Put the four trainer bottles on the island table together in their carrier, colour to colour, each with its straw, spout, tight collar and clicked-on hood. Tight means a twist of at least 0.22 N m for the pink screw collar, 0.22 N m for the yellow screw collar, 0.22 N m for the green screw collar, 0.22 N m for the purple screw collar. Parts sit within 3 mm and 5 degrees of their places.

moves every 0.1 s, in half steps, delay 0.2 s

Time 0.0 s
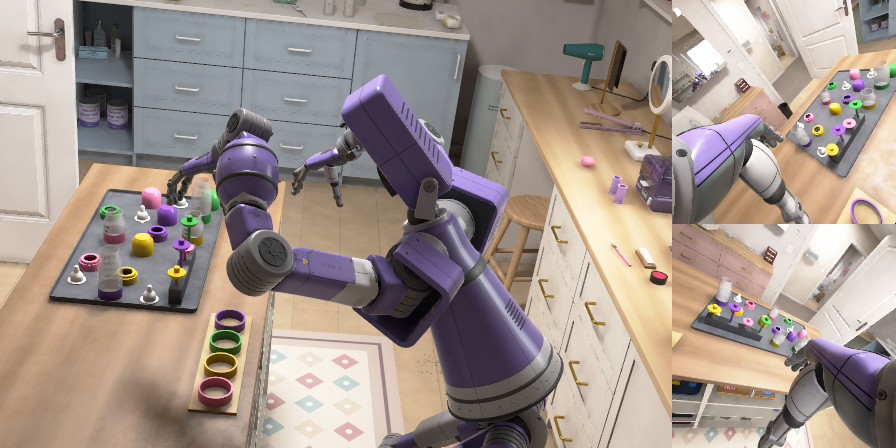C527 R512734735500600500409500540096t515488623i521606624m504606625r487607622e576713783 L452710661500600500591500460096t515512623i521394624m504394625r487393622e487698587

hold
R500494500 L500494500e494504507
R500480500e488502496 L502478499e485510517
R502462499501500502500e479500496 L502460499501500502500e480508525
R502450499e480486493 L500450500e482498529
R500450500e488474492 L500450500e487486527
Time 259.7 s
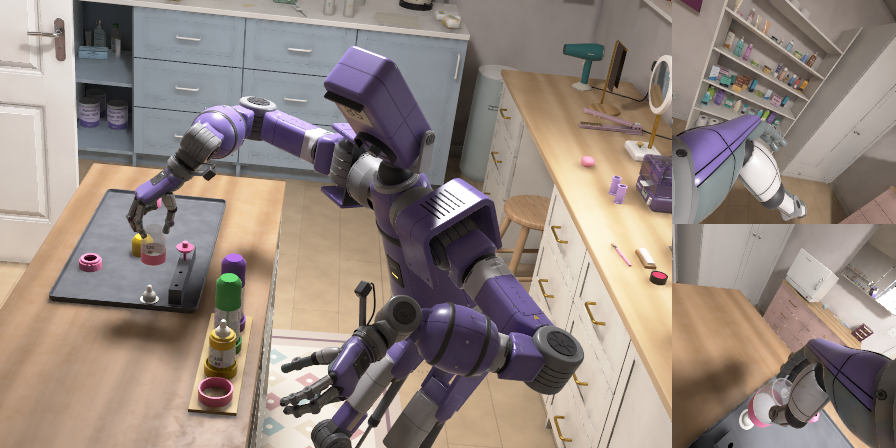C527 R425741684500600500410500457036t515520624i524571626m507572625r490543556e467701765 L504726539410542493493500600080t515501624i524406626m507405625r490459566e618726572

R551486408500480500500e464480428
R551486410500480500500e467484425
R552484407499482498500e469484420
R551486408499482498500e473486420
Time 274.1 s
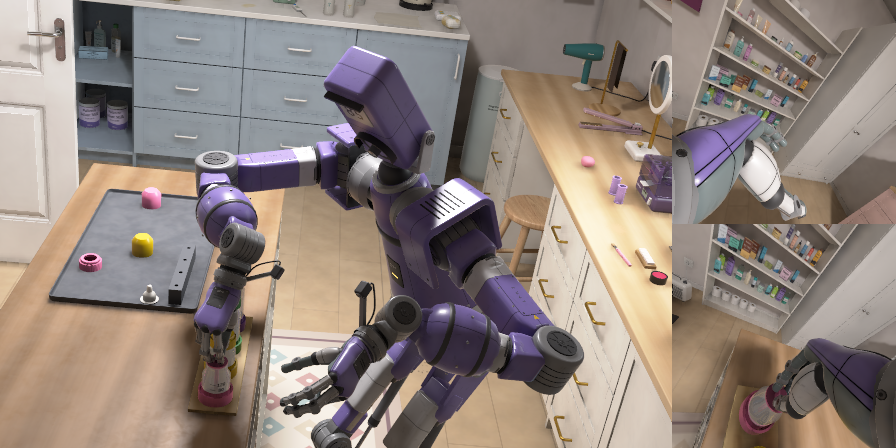C527 R469762605500600500461500408005t515534624i524552626m506555625r490543556e455711699 L504726539410542494493500600080t515501624i524406626m507405625r490459566e618726572

Rt500501500i500499500m500499500
R500498500t500499500i500501500m500501500
Rt500499500i501504501m500502500
Rt500498499i500505500m500502499
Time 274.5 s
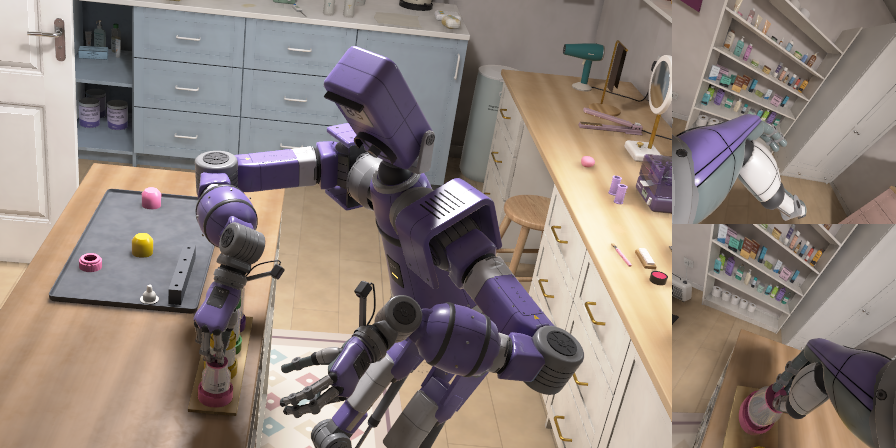C527 R469762605500600500461500408006t515533625i524552626m506555626r490543556e455711699 L504726539410542494493500600080t515501624i524406626m507405625r490459566e618726572

R500496500t500497500i500504500m500503500
R498476501t500492500i500512500m500509500r500498504
R495454504t500488500i499513499m500514500r500499505
R482444518500504500500t500484500i499518499m500517499r500499505
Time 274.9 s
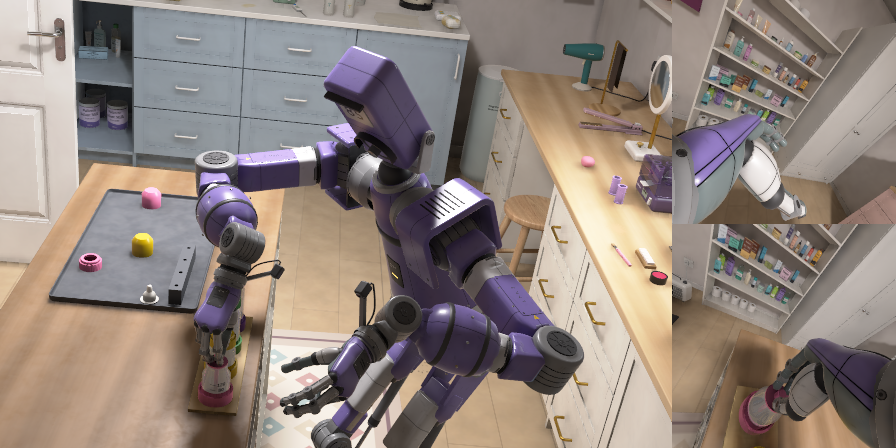C527 R469761605500600500461500408013t515530624i525557626m506559626r490543556e455710700 L504726539410542494493500600080t515501624i524406626m507405625r490459566e618726572

R470450532500510500500t500490500i499513499r500499505e491466532
R465468536500522500500t500496500m500507500r500499505
R464486534501532497500r500499504
R463500535502536499500
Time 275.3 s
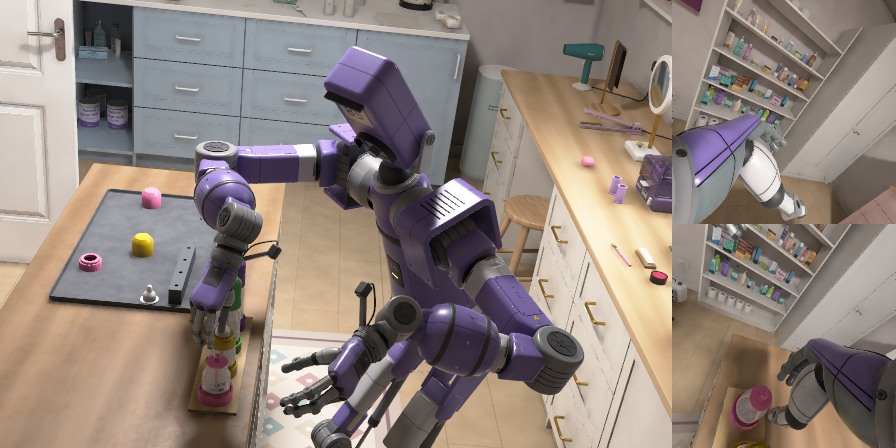C527 R463750610499600500453499412046t514515624i524577625m506577625r490541564e453704705 L504726539410542494493500600080t515501624i524406626m507405625r490459566e618726572

R461508538500536500500
R456512544500536500500
R453516548500536500500e496502532
R452518552500536500500e497502534
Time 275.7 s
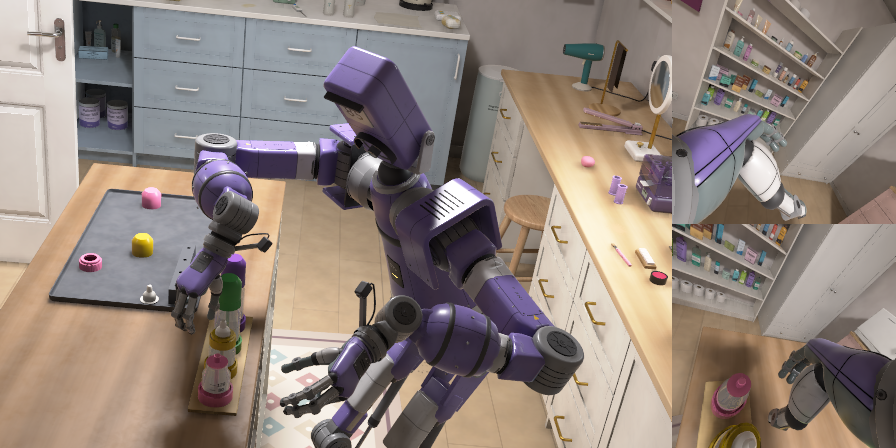C527 R456750618500600500433500425046t515516624i524577625m506577625r490541566e452704711 L504726539410542494493500600080t515501624i524406626m507405625r490459566e618726572

R452518557503536501500e497506536
R452520563503536501500e499508539
R455522568500536500500e500508548
R453522576500536500500e502510551
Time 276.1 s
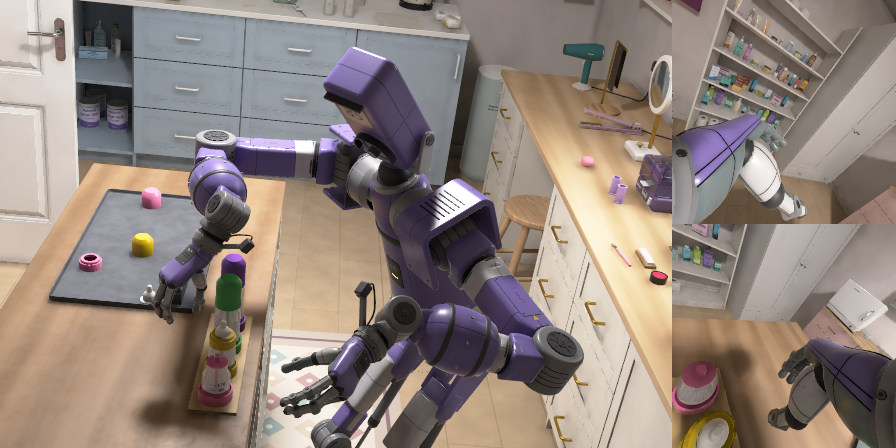C527 R445754630500600500416500446046t515516624i524577625m506577625r490541566e452705719 L504726539410542494493500600080t515501624i524406626m507405625r490459566e618726572

R455522579500536500500e503510555
R464520569500536500500e504508542
R472516559502536499500
R477514555502536499500
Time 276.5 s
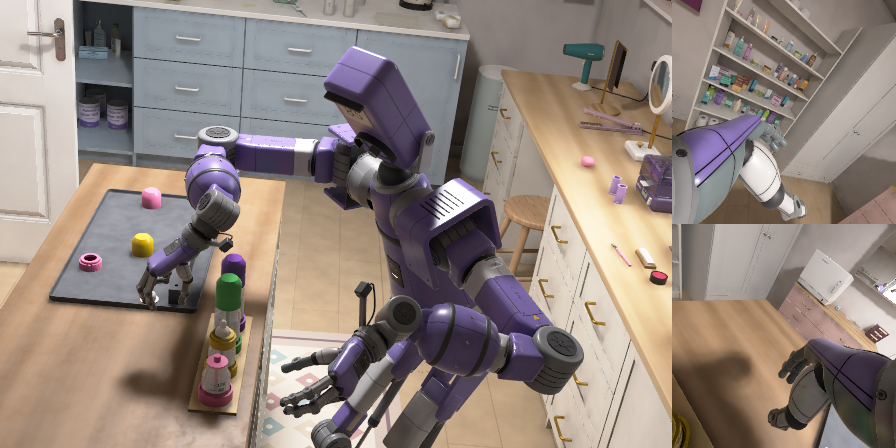C527 R435759648500600499403500475046t515516624i524577625m506577625r490541566e453707730 L504726539410542494493500600080t515501624i524406626m507405625r490459566e618726572

R477514555501536502500
R476516557501536502500
R475516560502536499500
R476516562502536499500e506502526
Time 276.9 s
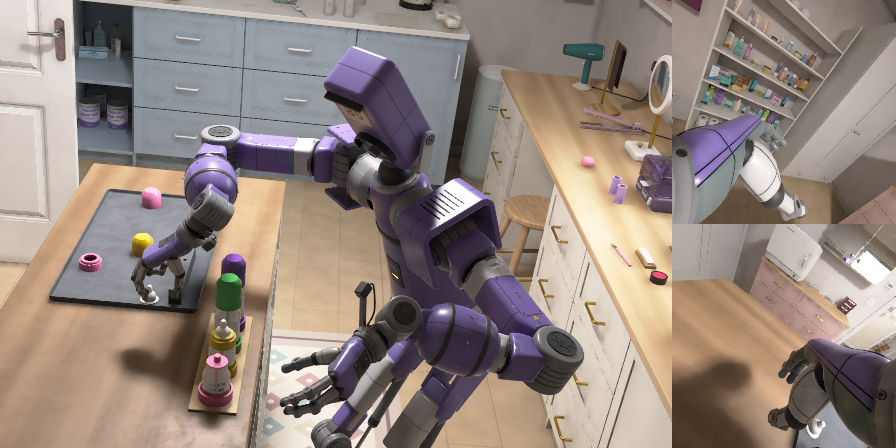C527 R431762658500600500400500498046t515516624i524577625m506577625r490541566e454710736 L504726539410542494493499600080t515501624i524406626m507405625r490459566e618726572

R478516563500536500500e507500527
R478516563500536500500
R477518566500536500500
R478516567500536500500
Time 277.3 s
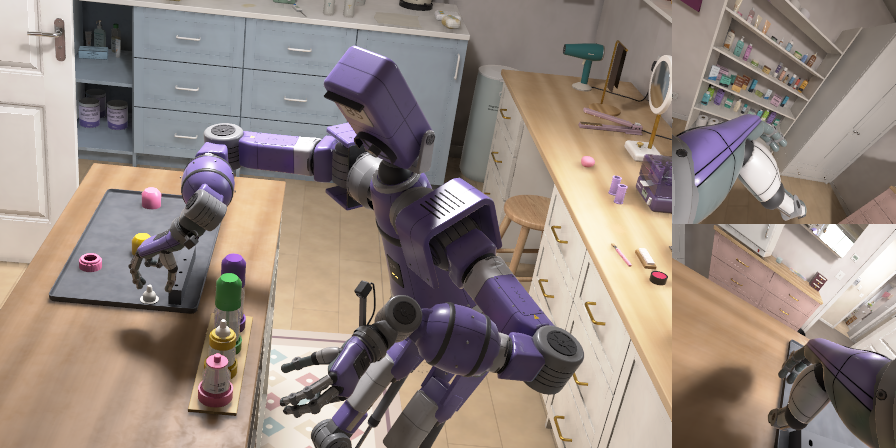C527 R425766674500600500404500529046t515516624i524577625m506577625r490541566e455711742 L504726539410542494493499600080t515501624i524406626m507405625r490459566e618726572

R480516567502534499500
R483512553502526499500
R489508537501518502500
R494504518
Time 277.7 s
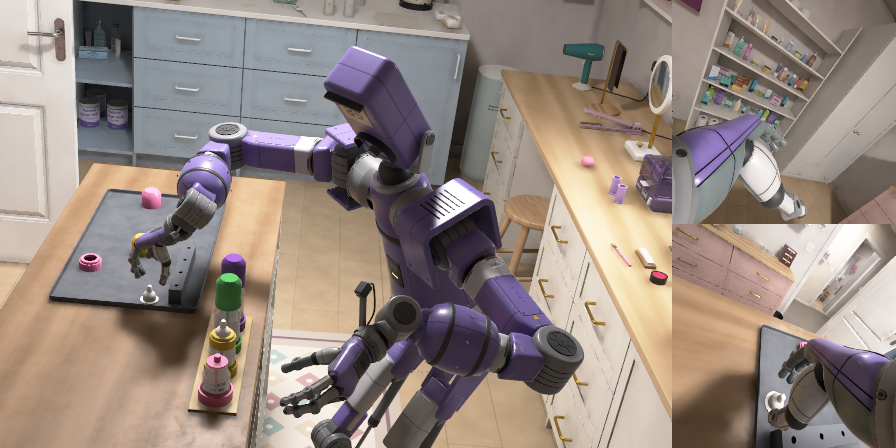C527 R421769687500600500413500550046t515516624i524577625m506577625r490541566e458712748 L504726539410542494493500600080t515501624i524406626m507405625r490459566e618726572

R498502505500502500500
R500500500
hold
hold
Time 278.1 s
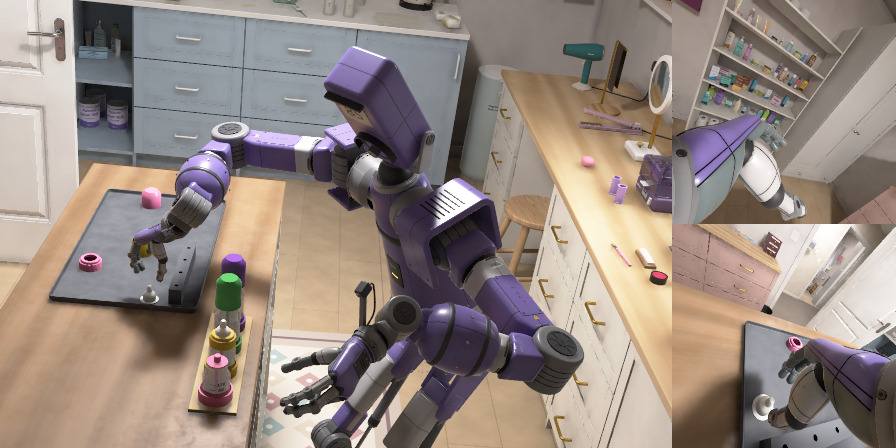C527 R420770690500600500416500554046t515516624i524577625m506577625r490541566e458713749 L504726539410542494493500600080t515501624i524406626m507405625r490459566e618726572

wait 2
R500520500t500506500i500495500m500495500e498500496
R500540500
R501554502i500495500m500495500
R501556502t500504500i500495500m500495500
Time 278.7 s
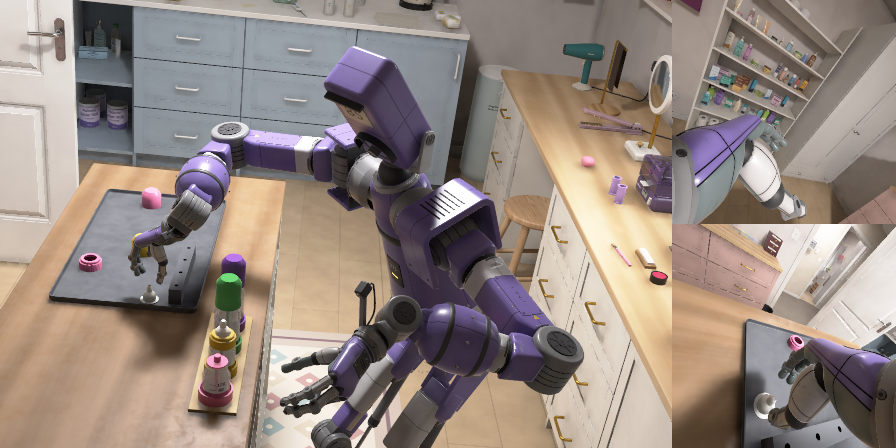C527 R420774690500600500416500554039t515520624i524574625m506574625r490541566e458713749 L504726539410542494493500600080t515501624i524406626m507405625r490459566e618726572

R500548500t500504500i500495500m500495500
R502534499i500495500m500495500
R502516499500500500500t500504500i500495500m500495500
Rt500504500i500495500m500495500
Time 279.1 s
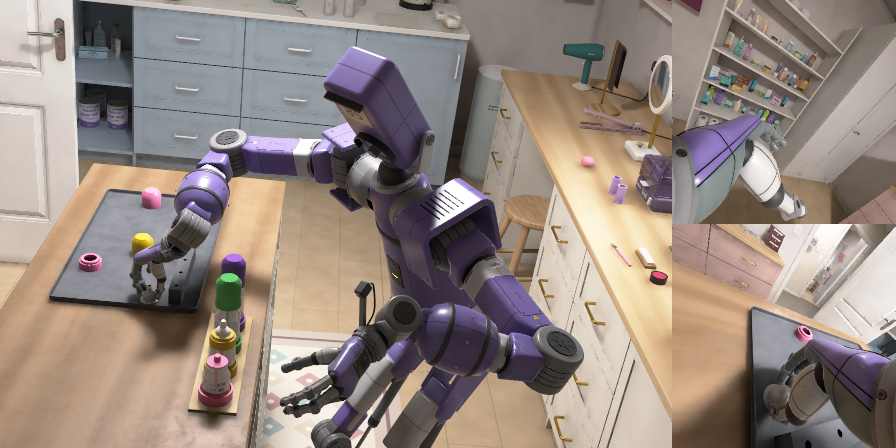C527 R420784690500600500416500554029t515524624i524568625m506568625r490541566e458718748 L504726539410542494493500600080t515501624i524406626m507405625r490459566e618726572

Rt500504500i500495500m500495500
R500500500t500502500i500499500m500499500
Rt501507498i499498499m500498498r500500499
Rt501513496i499496498m500496497r500500497
Rt501514496i499494498m500494497
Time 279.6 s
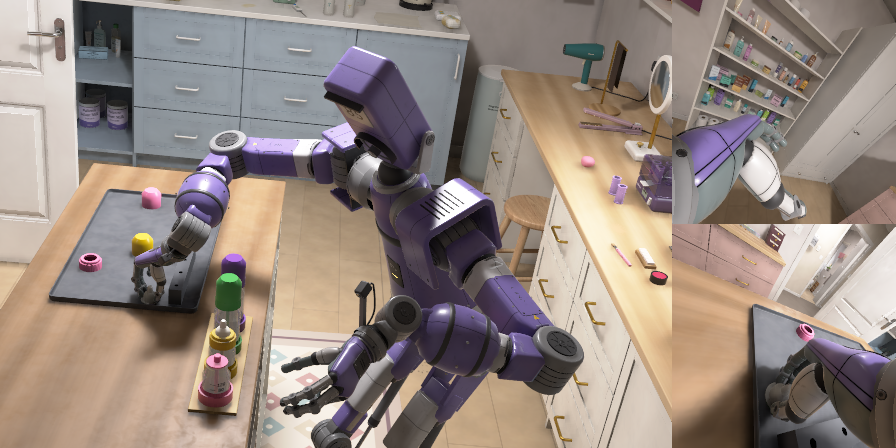C527 R420785690500600500416500554024t515526625i524565626m506565626r490541565e458718748 L504726539410542494493500600080t515501624i524406626m507405625r490459566e618726572

Ri499493498r500500497
Rt501511497r500500497
hold
R500496500r500500497
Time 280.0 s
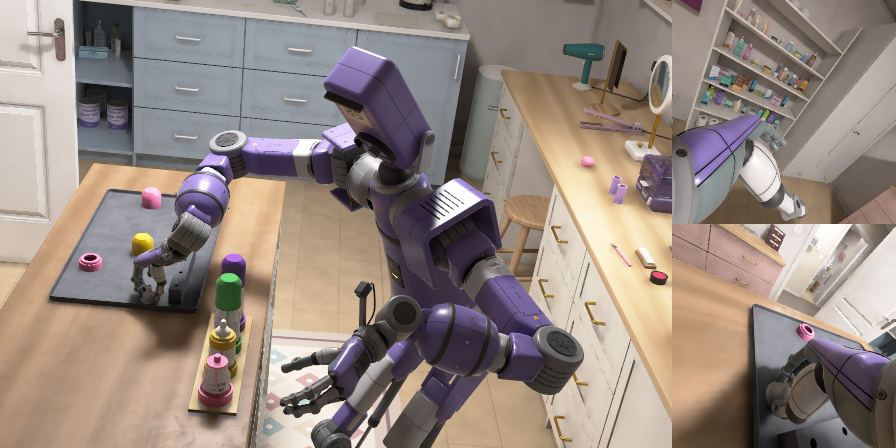C527 R420785690500600500416500554022t515528624i524565625m506565625r490541562e458718748 L504726539410542494493500600080t515501624i524406626m507405625r490459566e618726572

R499474498
R501448493r500501497
R509432475500496500500e491468489
R514426451500492500500
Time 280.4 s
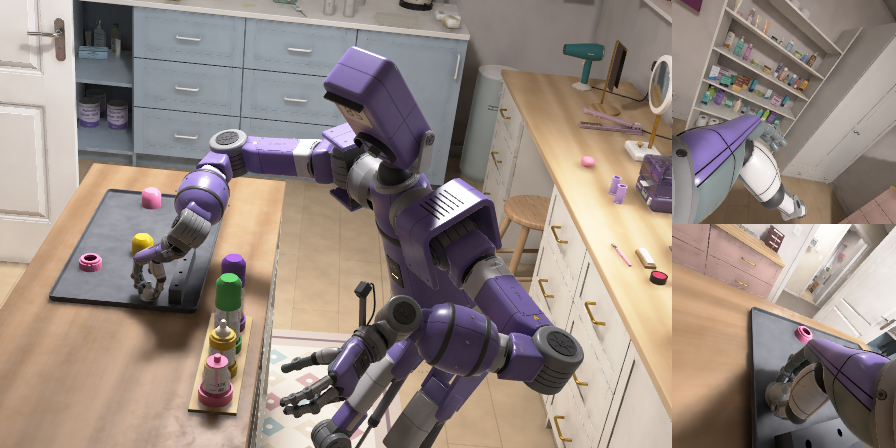C527 R420779689500600500416500554022t515528624i523565625m506565625r490541558e458716748 L504726539410542494493500600080t515501624i524406626m507405625r490459566e618726572

R519434431502480499500r500501498
R524446417502468499500
R528458406500464500500
R530466401500466500500e486484434
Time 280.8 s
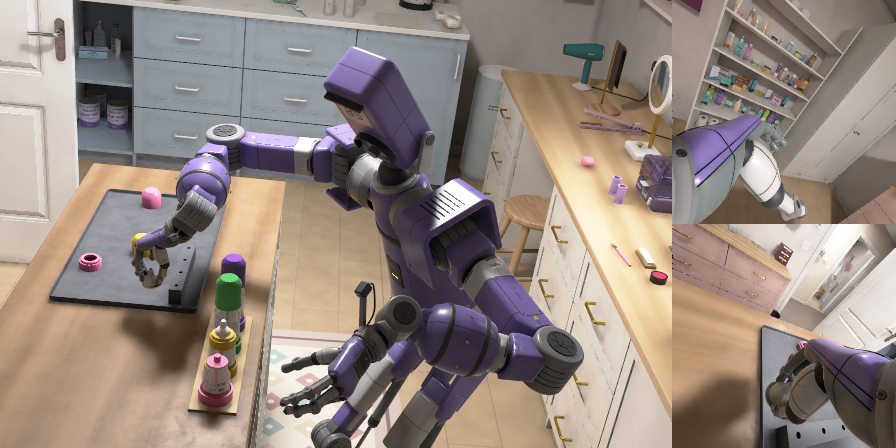C527 R424765676500600500409500542022t515528624i523565625m506565625r490542556e455711740 L504726539410542493493500600080t515501624i524406626m507405625r490459566e618726572

R536472399500466500500e488484429
R540474399500468500500e492488428
R546480403499470498500e496492428
R553480402497470499500e500490426
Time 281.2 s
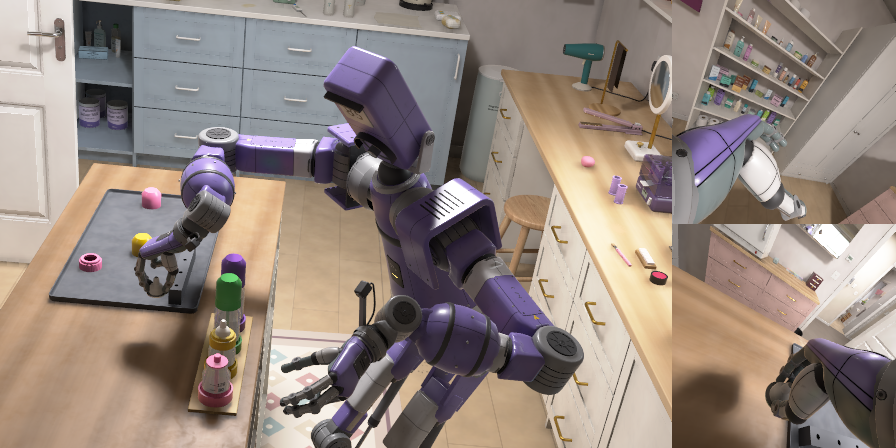C527 R432759654500600501402500518022t515528624i523565625m506565625r490543556e452708725 L504726539410542493493500600080t515501624i524406626m507405625r490459566e618726572

R554486411498468501500e503492434
R555490419500466500500e505494444
R557492422500464500500e508496445
R559492424498462501500e510496446
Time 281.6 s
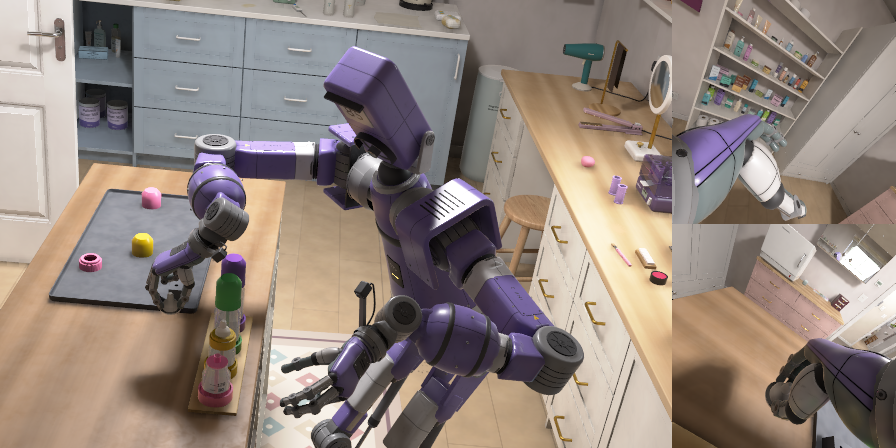C527 R443755634500600501400500494022t515528624i523565625m506565625r490543556e453706710 L504726539410542493493500600080t515501624i524406626m507405625r490459566e618726572

R564494424498462501500e512498445
R567496422500462500500e514498444
R568498424499462498500e518498443
R565498432499466498500
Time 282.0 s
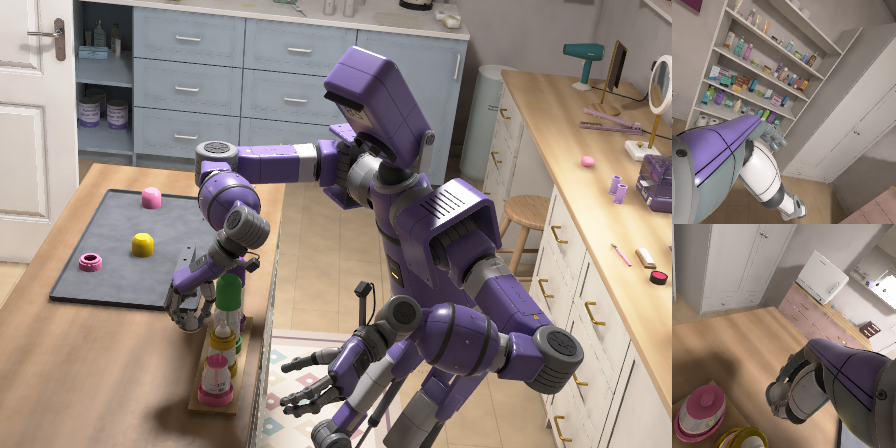C527 R459754615500600501407500462022t515528624i523565625m506565625r490543556e455705697 L504726539410542493493500600080t515501624i524406626m507405625r490459566e618726572

R548498450498476501500
R534500467498484501500
R517500484
R505500496499498498500t500511497r500501500
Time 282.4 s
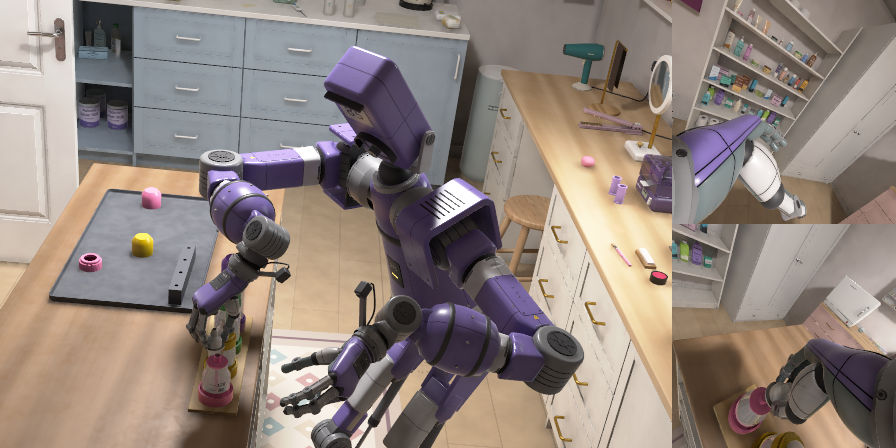C527 R468754606500600500414500448022t515528624i523565625m506565625r490543556e459705688 L504726539410542494493500600080t515501624i524406626m507405625r490459566e618726572

hold
hold
hold
hold
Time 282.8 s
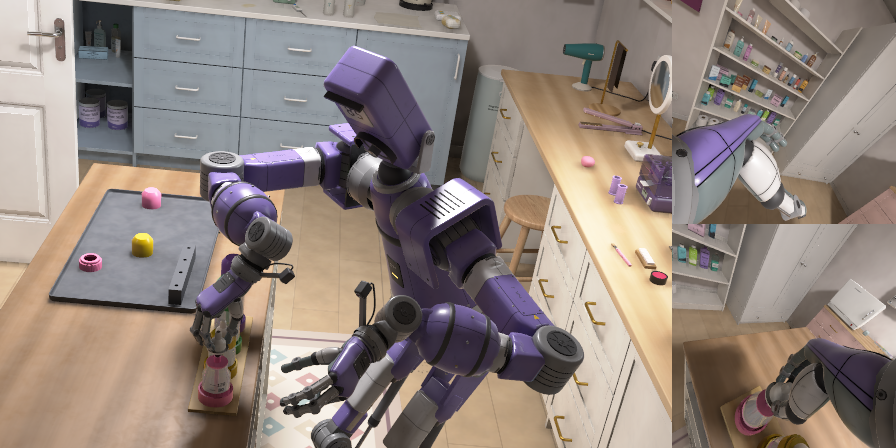C527 R469754605500600500415500447022t515528624i523565625m506565625r490543556e459706688 L504726539410542494493500600080t515501624i524406626m507405625r490459566e618726572

hold
R499512498
R499524498
R501528497
R500526500
R500522500
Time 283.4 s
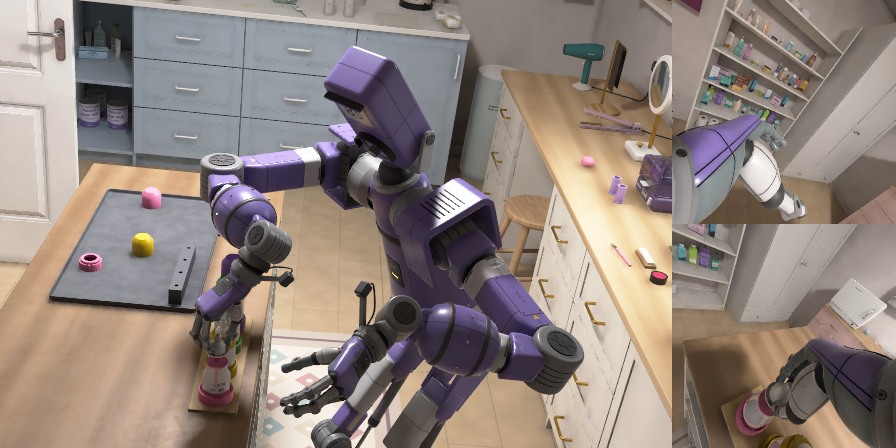C527 R468757605500600500415500447022t515528624i523565625m506565625r490543556e459708688 L504726539410542494493500600080t515501624i524406626m507405625r490459566e618726572

R500518500
hold
R500502500
hold
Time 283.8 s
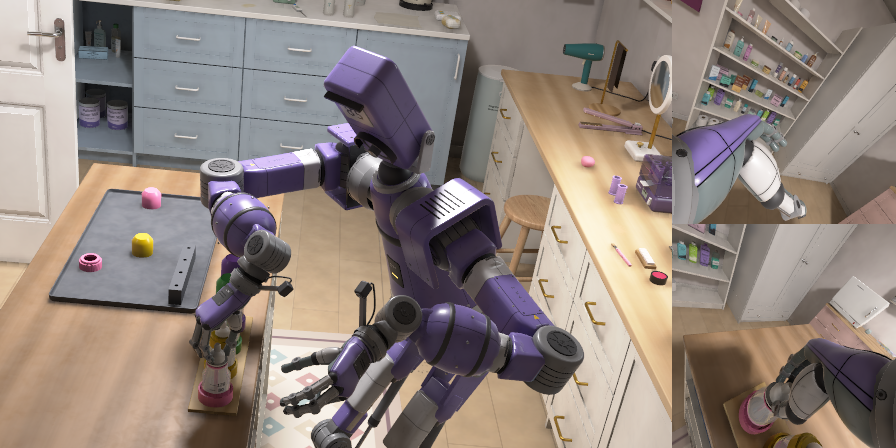C527 R468761605500600500415500447022t515528624i523565625m506565625r490543556e459710688 L504726539410542494493500600080t515501624i524406626m507405625r490459566e618726572

hold
R500498500t500506499i500496499m500497499
R500496500t499500500i500499500m500499500
Rt500499500i500501500m500501500
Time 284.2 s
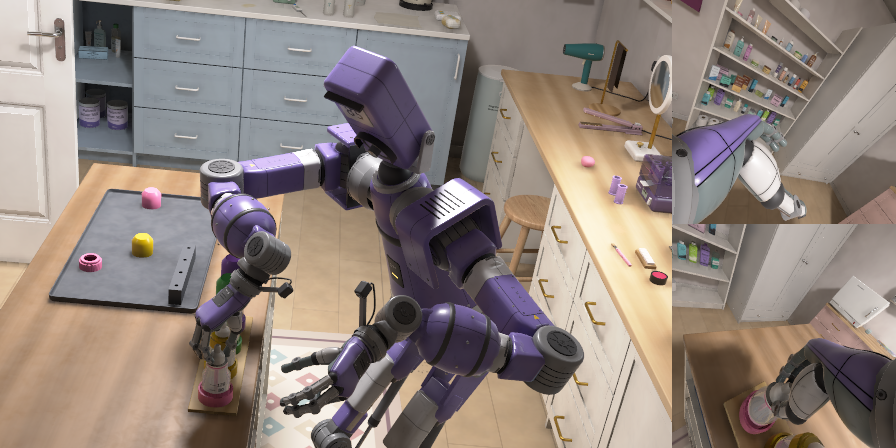C527 R468761605500600500415500447023t514527624i524565625m506565625r490543556e459710688 L504726539410542494493500600080t515501624i524406626m507405625r490459566e618726572

Rt500499500i500502500m500502500
Rt500499500i500503500m500503500
R500496500t500498500i500503500m500503500e498490501
R498476501t501491500i500509500m500509500r500498504
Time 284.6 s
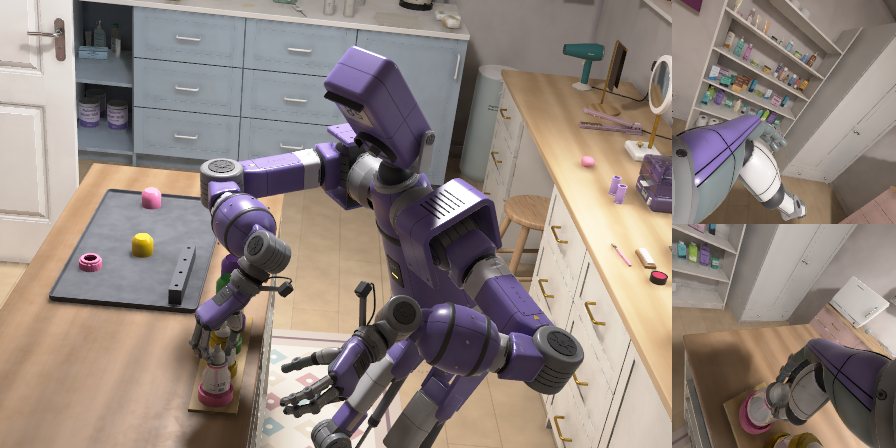C527 R468761605500600500415500447027t514525624i524567625m506567625r490543556e459710688 L504726539410542494493500600080t515501624i524406626m507405625r490459566e618726572

R496452506t501486500i500514500m500514500r500497506
R480438525501498502500t501482500i500518500m500518500r500498507
R462442550t500486500i500514500m500515500r500499506
R447460570500498500500r500500504e473478582
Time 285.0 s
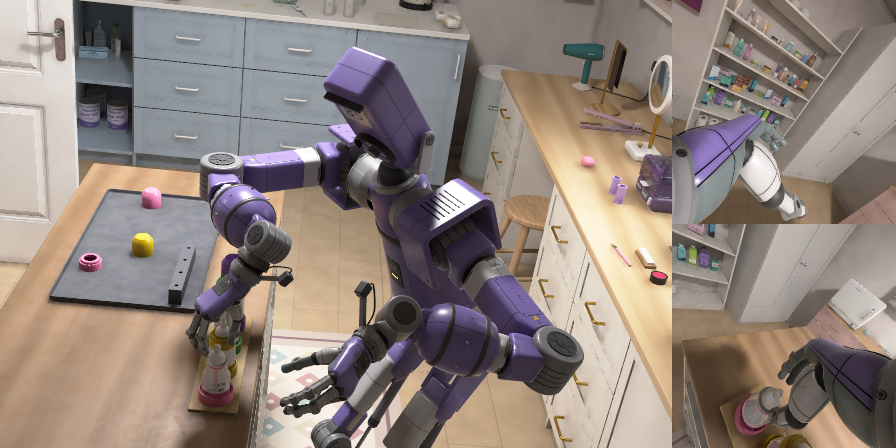C527 R466750609499600500415499447059t515510624i524584625m506583625r490541562e458705690 L504726539410542494493500600080t515501624i524406626m507405625r490459566e618726572

R436484581499496498500r500500503e474488599
R433500584500496500500i500501500
R435508583502496499500
R434510586502496499500
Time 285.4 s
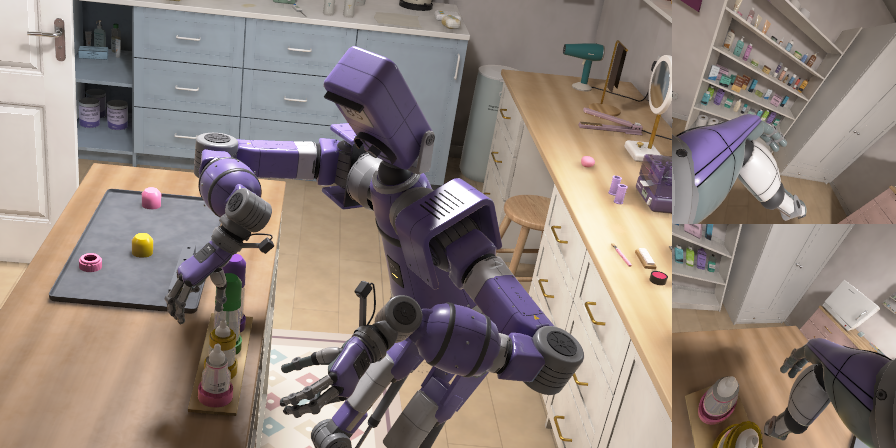C527 R454747624500600500417499445070t515504624i524589625m506589625r490541566e453702710 L504726539410542494493499600080t515501624i524406626m507405625r490459566e618726572

R435512583500496500500e503506601
R433514584500496500500e509504600
R433514584e515506589
R433516584500498500500e521510587
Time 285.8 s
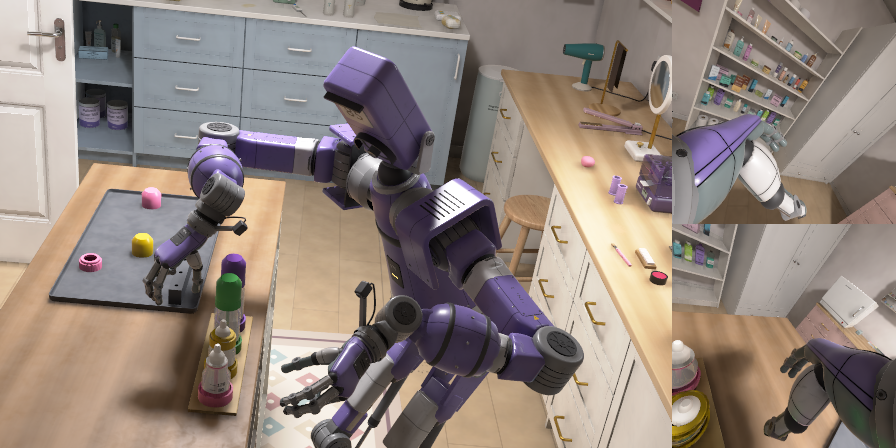C527 R438750645500600500419500442070t515504624i524589625m506590625r490541566e453704732 L504726539410542494493500600080t515501624i524406626m507405625r490459566e618726572

R437516582500496500500e524508579
R436520585e526508574
R435522583500498500500e528508567
R435522583500496500500e529506559
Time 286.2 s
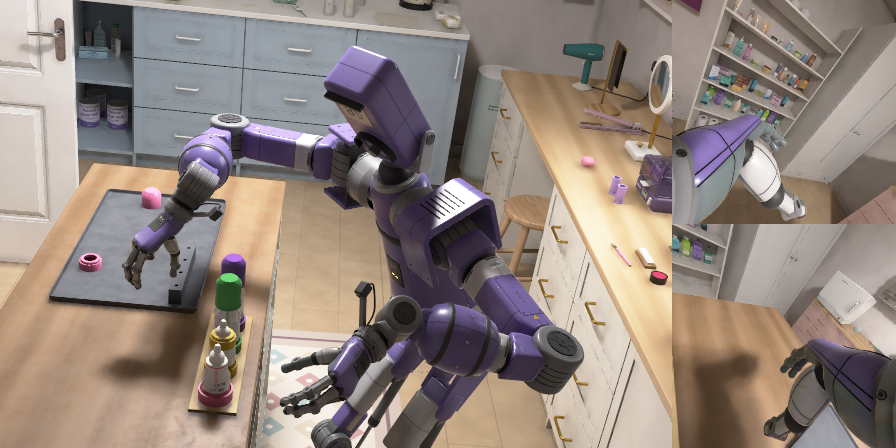C527 R426753661500600500420500440070t515504624i524589625m506590625r490541566e458706750 L504726539410542494493499600080t515501624i524406626m507405625r490459566e618726572

R435524583500496500500e528504553
R437526582500496500500
R435526583
R434526581500496500500
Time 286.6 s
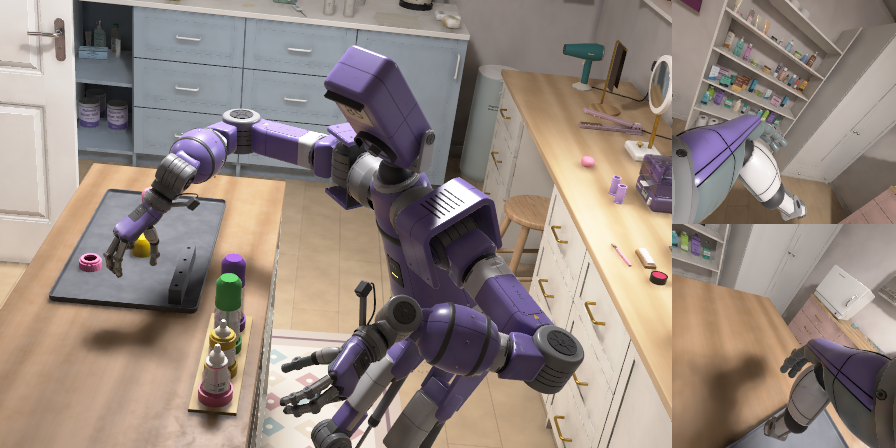C527 R412759679500600500422500438070t515504624i524589625m506590625r490541566e464707761 L504726539410542494493499600080t515501624i524406626m507405625r490459566e618726572

R434528581
R435528583501496502500
R439528582
R437530582500498500500
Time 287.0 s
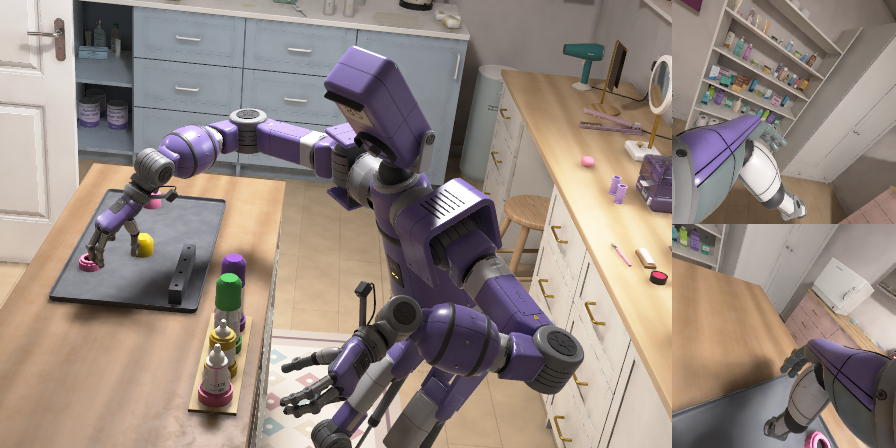C527 R398764697500600500423500436070t515504624i524589625m506590625r490541566e467709766 L504726539410542494493500600080t515501624i524406626m507405625r490459566e618726572

R438530580500496500500
R442530574e492508486
R451526564501498502500
R463516548501498502500
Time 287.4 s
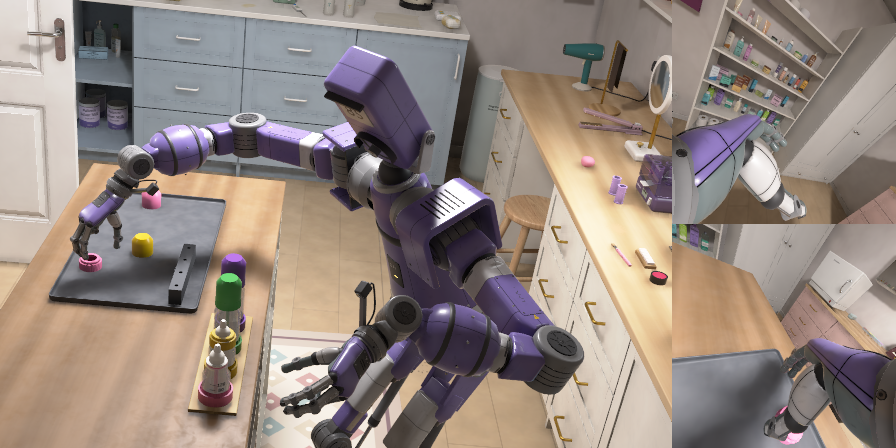C527 R383772716500600500425500434070t515504624i524589625m506590625r490541566e466712764 L504726539410542494493500600080t515501624i524406626m507405625r490459566e618726572

R476512531
R488506514
hold
hold
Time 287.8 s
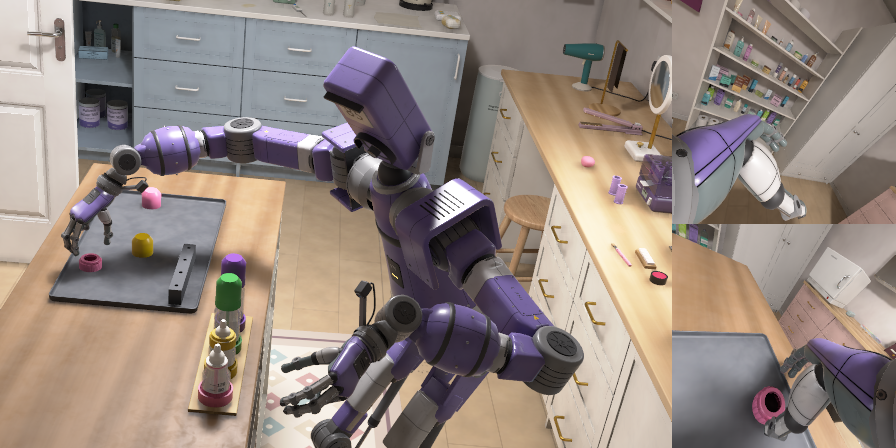C527 R379774722500600500426500433070t515504624i524589625m506590625r490541566e464714761 L504726539410542494493500600080t515501624i524406626m507405625r490459566e618726572

hold
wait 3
R500526500t500506500i500495500m500495500
R500552500
R499556498t500506500i500495500m500495500
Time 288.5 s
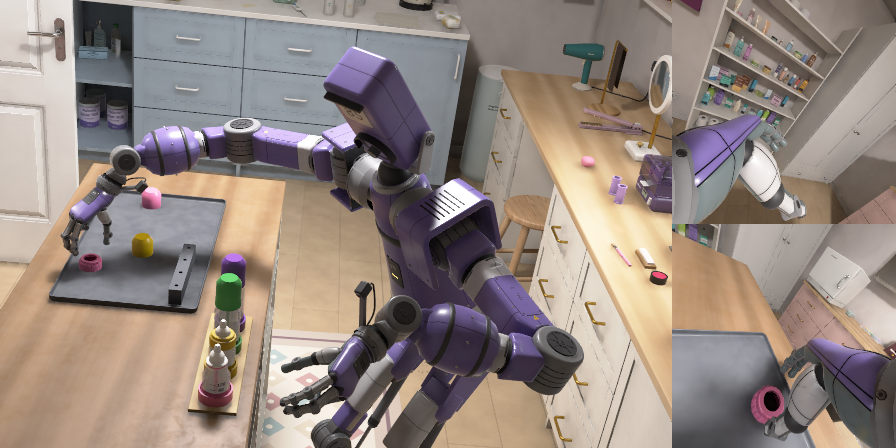C527 R379776722500600500425500433069t515505624i524588625m506589625r490541566e464714761 L504726539410542494493500600080t515501624i524406626m507405625r490459566e618726572

R498544501t500505500i500495500m500495500
R500526500t500505500i500495500m500495500
Rt500504500i500495500m500495500
Rt500504500i500495500m500495500
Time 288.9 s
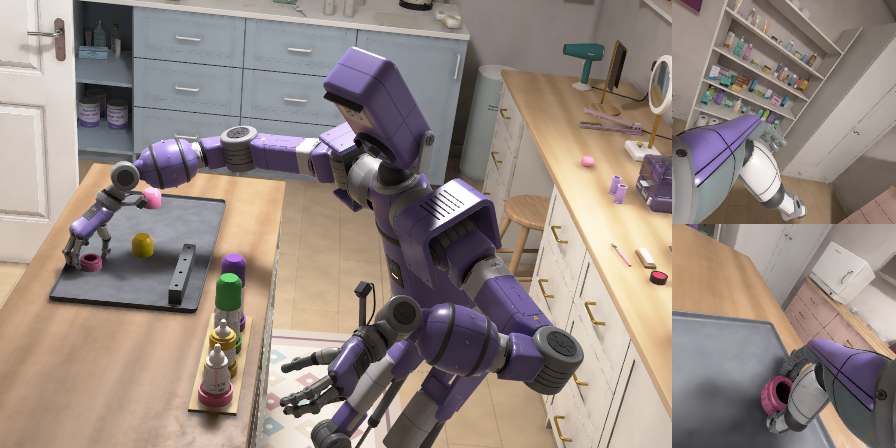C527 R378785722500600500425500433054t515512624i524581625m506582625r490541566e463719758 L504726539410542494493500600080t515501624i524406626m507405625r490459566e618726572

Rt500504500i500495500m500495500
Rt500501500i500499500m500500501
Rt501506500i500498500m500499500r500500499
Rt501512499i499496499m500497499r500500497
Rt501514498i499494499m500494498
Rr500500497
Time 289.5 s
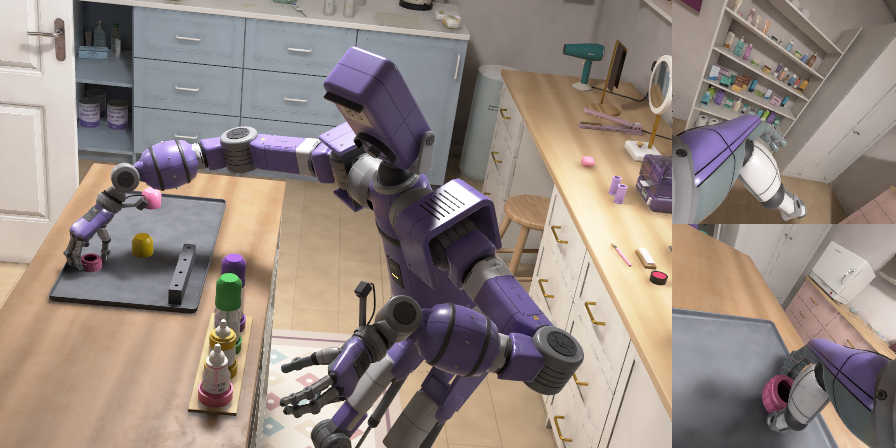C527 R379785722500600500425500433050t515514624i524578626m506579626r490541565e463719758 L504726539410542494493500600080t515501624i524406626m507405625r490459566e618726572

Rt501513498i499492499m500493498r500500497
hold
Rr500500497
R500496500 L499502503t500499500
